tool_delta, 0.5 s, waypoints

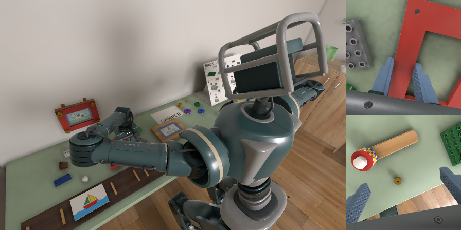R 449 590 880, 0 100 0, 95 0 31, 110. L -201 705 598, 0 100 0, -81 0 -58, 30. Base. Camera 726, 3 64 77, 100 -5 0

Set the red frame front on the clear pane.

R500500500 L518448421500500536494 B500500500
